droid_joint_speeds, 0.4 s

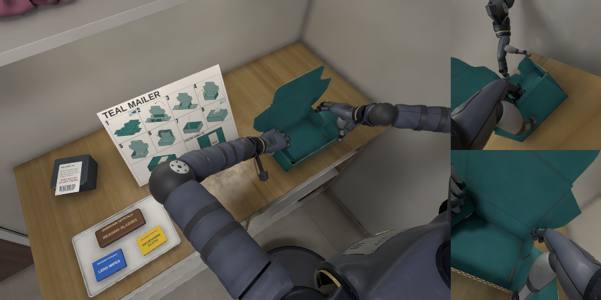R joints 59 68 -81 116 37 -47 62, 521 -264 73, 8 10 -99, 99 10 9, 96, tips 15 -24 117, 21 117 118, 4 117 119, -13 118 115, -28 112 97. L joints 89 22 -127 89 22 11 46, 516 -50 45, 21 -33 -92, 2 94 -33, 36, tips 15 -24 125, 22 -75 126, 4 -73 126, -12 -67 121, -28 -69 109. Torso joints 758. Base. Camera 145 311 870, 47 -19 -86, -39 -92 -1

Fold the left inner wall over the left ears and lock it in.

[-0.10, 0.03, 0.02, 0.04, -0.24, 0.09, 0.16, 0.00, 0.000, 0.000, 0.000, 0.000, 0.000, 0.000, -0.002, 0.003, 0.000, 0.000, 0.000, 0.000, 0.000, 0.000, 0.000, 0.00, 0.00, 0.00, 0.00, 0.00, 0.00, 0.00, 0.79, 0.000, 0.000, 0.000, 0.000, 0.000, 0.000, 0.000, 0.000, 0.000, 0.000, 0.000, 0.000, 0.000, 0.000, 0.000, 0.000, 0.000, 0.000, 0.000]
